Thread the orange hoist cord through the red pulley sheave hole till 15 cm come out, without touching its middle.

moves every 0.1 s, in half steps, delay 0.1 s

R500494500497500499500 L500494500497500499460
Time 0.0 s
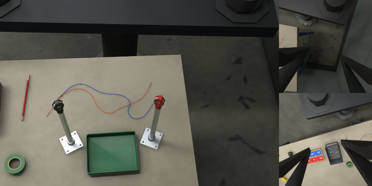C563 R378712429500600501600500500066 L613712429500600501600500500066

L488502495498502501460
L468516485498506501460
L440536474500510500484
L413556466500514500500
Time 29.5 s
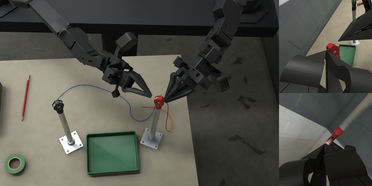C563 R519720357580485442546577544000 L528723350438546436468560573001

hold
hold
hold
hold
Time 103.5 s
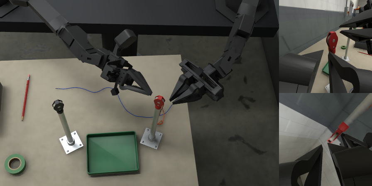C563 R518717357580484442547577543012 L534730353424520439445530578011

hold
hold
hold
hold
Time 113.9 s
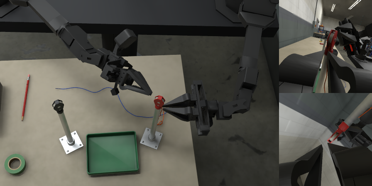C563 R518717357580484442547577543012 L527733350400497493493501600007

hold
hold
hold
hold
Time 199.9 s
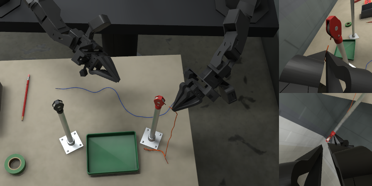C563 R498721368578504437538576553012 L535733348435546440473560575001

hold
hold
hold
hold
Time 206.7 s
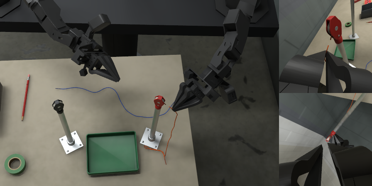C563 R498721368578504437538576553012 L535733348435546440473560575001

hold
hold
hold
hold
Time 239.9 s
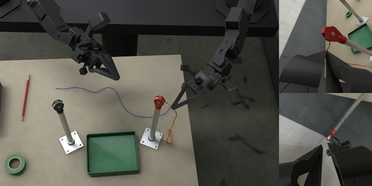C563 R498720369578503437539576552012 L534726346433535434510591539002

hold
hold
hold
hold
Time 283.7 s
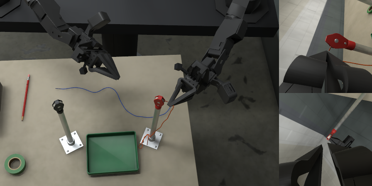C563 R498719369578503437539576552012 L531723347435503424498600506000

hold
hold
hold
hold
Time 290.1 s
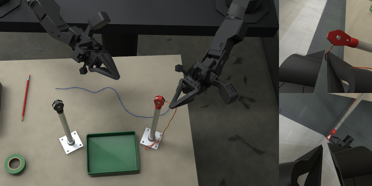C563 R498719369578503437539576552012 L532723345437503422497600506006

hold
hold
hold
L496480502
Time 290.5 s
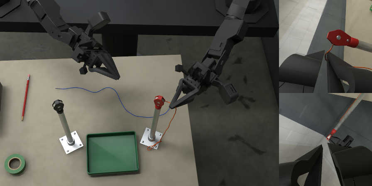C563 R498719369578503437539576552012 L532723345437503422497600506006

L496484505
L496488505496502500500
L495492507
L495490507496502502500
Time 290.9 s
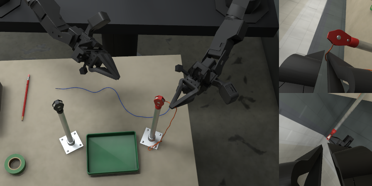C563 R498719369578503437539576552012 L532723346437502422497600505006

L496484506
L495476507495500503500
L496470509
L496466511
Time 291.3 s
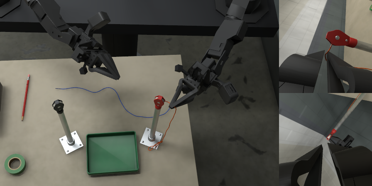C563 R498719369578503437539576552012 L532723346437502422497600505006

L497462513493502504500
L499458512
L499452512
hold
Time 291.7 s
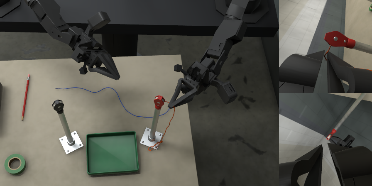C563 R498719369578503437539576552012 L532724346437503422498600505006

hold
L499450512
hold
hold
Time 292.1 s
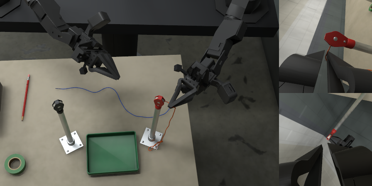C563 R498719369578503437539576552012 L532724346437503422498600505006

hold
hold
hold
hold
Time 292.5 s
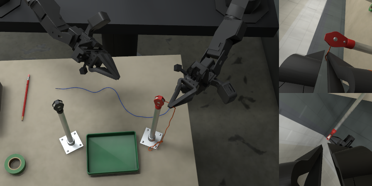C563 R498719369578503437539576552012 L532724346437503422498600505006

hold
hold
hold
hold
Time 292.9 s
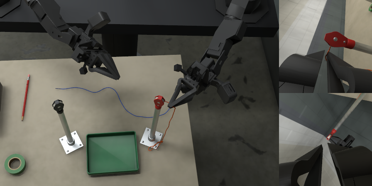C563 R498719369578503437539576552012 L532724346437503422498600505006

hold
hold
hold
hold
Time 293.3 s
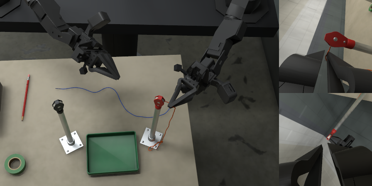C563 R498719369578503437539576552012 L532724346437503422498600505006

hold
hold
hold
hold
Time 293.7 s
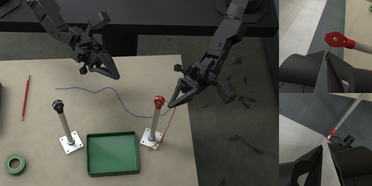C563 R498719369578503437539576552012 L532724346437503422498600505006

hold
hold
hold
hold
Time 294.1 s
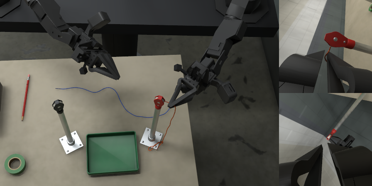C563 R498719369578503437539576552012 L532724346437503422498600505006

hold
hold
hold
hold
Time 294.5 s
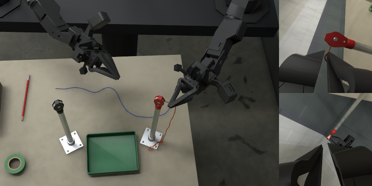C563 R498719369578503437539576552012 L532724346437503422498600505006

hold
hold
hold
hold
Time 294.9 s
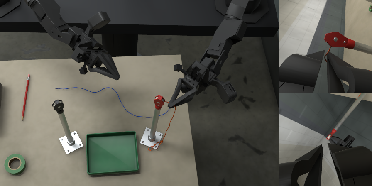C563 R498719369578503437539576552012 L532724346437503422498600505006

hold
hold
hold
hold
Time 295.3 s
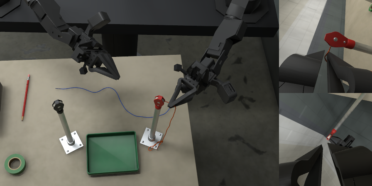C563 R498719369578503437539576552012 L532724346437503422498600505006

hold
hold
hold
hold
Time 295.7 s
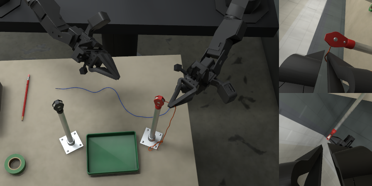C563 R498719369578503437539576552012 L532724346437503422498600505006

hold
hold
hold
L498454510
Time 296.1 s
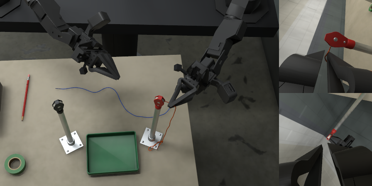C563 R498719369578503437539576552012 L532724346437503422498600505006

L497458508
L496462506
L496468505495502503500
L496472505
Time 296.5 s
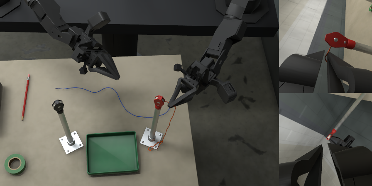C563 R498719369578503437539576552012 L531724346437502422497600505006

L495478503
L494482501496500502500
L492486502
L488488504
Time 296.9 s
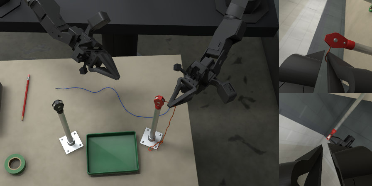C563 R498719369578503437539576552012 L531724347437502422497600505006

L487486505
L488484506
L489484505
L491482505
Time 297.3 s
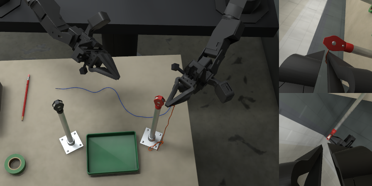C563 R498719369578503437539576552012 L530724347437502423497600505006

hold
hold
hold
hold
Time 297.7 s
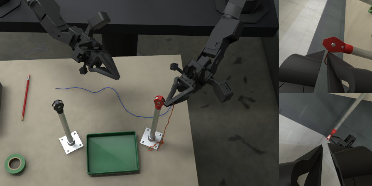C563 R498719369578503437539576552012 L529724347437502422497600506006

hold
hold
hold
hold
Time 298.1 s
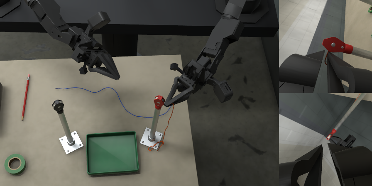C563 R498719369578503437539576552012 L529724347437503422497600506006

hold
hold
hold
hold
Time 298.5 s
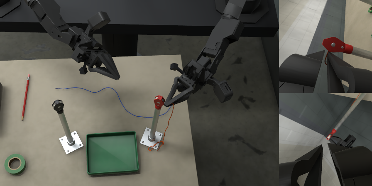C563 R498719369578503437539576552012 L529724347437503422497600506006

hold
hold
hold
hold
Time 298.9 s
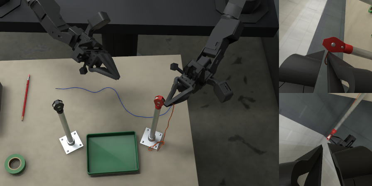C563 R498719369578503437539576552012 L529724347437503422497600506006

hold
hold
hold
hold
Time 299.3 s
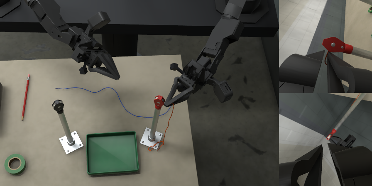C563 R498719369578503437539576552012 L529724347437503422497600506006

hold
hold
hold
hold
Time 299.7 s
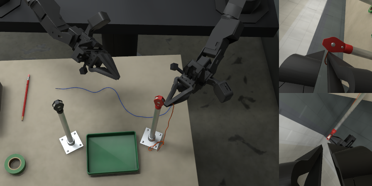C563 R498719369578503437539576552012 L529724347437503422497600506006

hold
hold
hold
L498482501496500502494
L500484500
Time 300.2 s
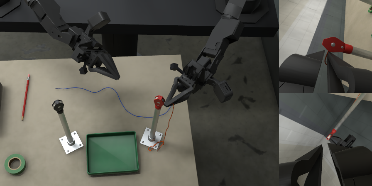C563 R498719369578503437539576552012 L529724347437503422497600506006

L502486499
L500484500
L500484500
L500484500
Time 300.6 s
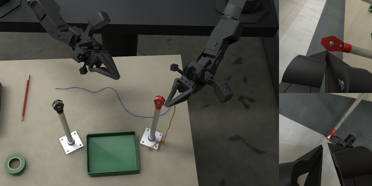C563 R498719369578503437539576552012 L529725347437503422498600506000

hold
L500484500
hold
hold
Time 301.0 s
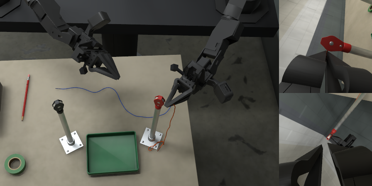C563 R498719369578503437539576552012 L529725347437503422498600506000

hold
L502482499
L510480493496498502500
L520476486495496503500
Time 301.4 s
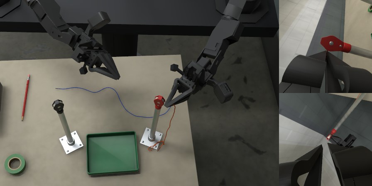C563 R498719369578503437539576552012 L529725347437503422498600506000

L529472478495498503500
L537472472493500504500
L539470471493506504500
L538470474492510502500
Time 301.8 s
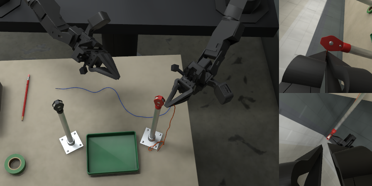C563 R498719369578503437539576552012 L529725347434503425497600506000

L538470474492512502500
L538472474492514502500
L538472474492514502500
L539474476494514501500
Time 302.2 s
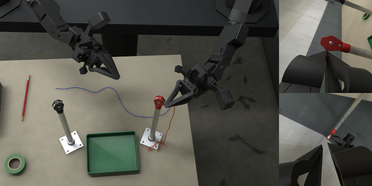C563 R498719369578503437539576552012 L529725347426502433497600506000

L539474476493512499500
L540474477493508499500
L540474477494504501500
L542476476494500501500
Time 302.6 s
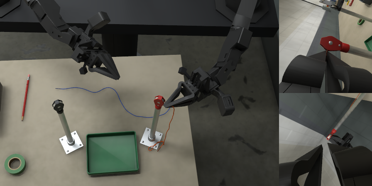C563 R498719369578503437539576552012 L529725347420502440499600505000

hold
L542476476
hold
hold
L551476472
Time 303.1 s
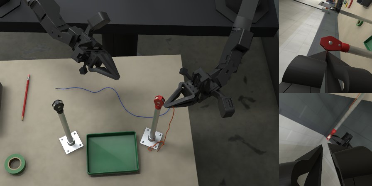C563 R498719369578503437539576552012 L529725347419502441499600505000

L559474466495490503500
L568474461
L577472457493490504500
L577472457493494504500
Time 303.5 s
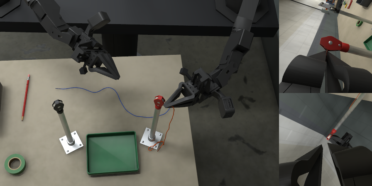C563 R498719369578503437539576552012 L529725347418502443500600504000

L577474457495498503500
L577474457495502503500
L578474458495502503500
L578474458495502503500
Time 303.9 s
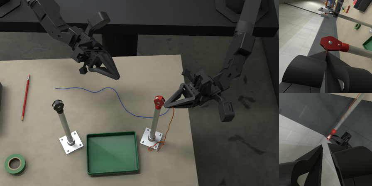C563 R498719369578503437539576552012 L529725347414502450499600504000

L578474460494502501500
L578474460494504501500
L578474460494504501500
L579476462494504501500
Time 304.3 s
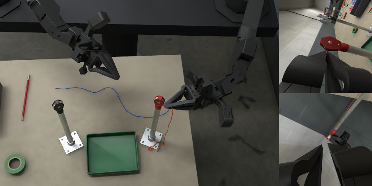C563 R498719369578503437539576552012 L528725346409501458500600504000

L579476462494504501500
L579476462494502501500
L580478464494500501500
L582478463494496501500
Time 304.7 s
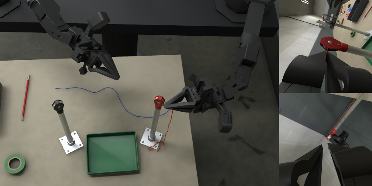C563 R498719369578503437539576552012 L528725346406501466500600504000

L582478463496494500500
hold
hold
hold
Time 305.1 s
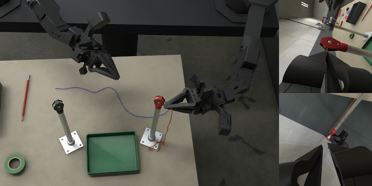C563 R498719369578503437539576552012 L528725346405502469500600504000

hold
hold
hold
hold
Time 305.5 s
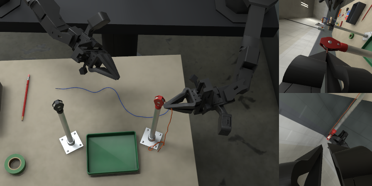C563 R498719369578503437539576552012 L528725346405502469500600504000

hold
hold
hold
hold
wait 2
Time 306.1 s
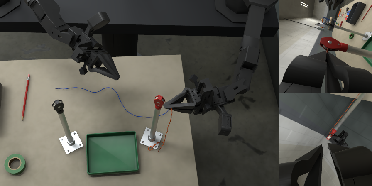C563 R498719369578503437539576552012 L528725346405502469500600504000

hold
hold
hold
hold
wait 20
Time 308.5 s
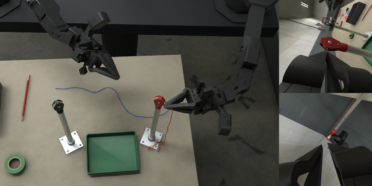C563 R498719369578503437539576552012 L528725346405502469500600504000

hold
hold
hold
hold
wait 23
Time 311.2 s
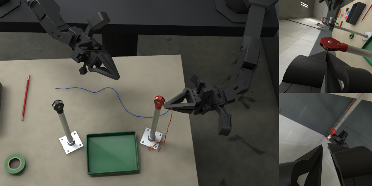C563 R498719369578503437539576552012 L528725346405501469500600504000

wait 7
L568476470495490503500
L555474476495492503500
L542472485493494504500
L530470494492496502500
L520468499493498504500
L513466503493500504500
L509466504
L505464506
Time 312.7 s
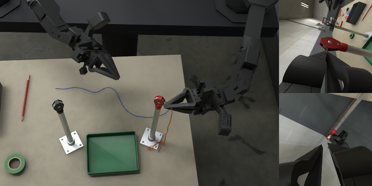C563 R498719369578503437539576552012 L528725346405501469500600503000

hold
hold
L502468504
hold
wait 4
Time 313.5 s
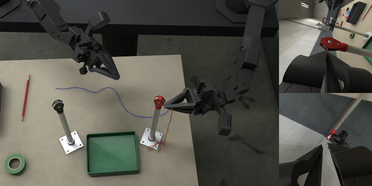C563 R498719369578503437539576552012 L528725346405501469500600503000

hold
hold
hold
L502468504495500503512
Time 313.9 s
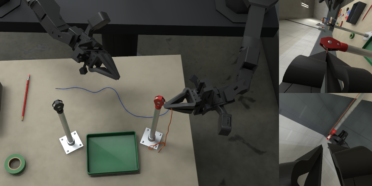C563 R498719369578503437539576552012 L528725346405501469500600503000

hold
hold
hold
hold
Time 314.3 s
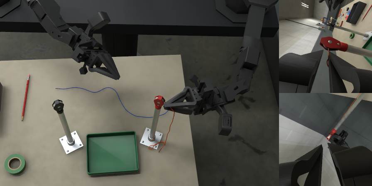C563 R498719369578503437539576552012 L528725346405501469500600503012

hold
R494466505 L501466506
R481462512498500496500 L505458511490502503500
R463460524499502498500 L514452520488502504500
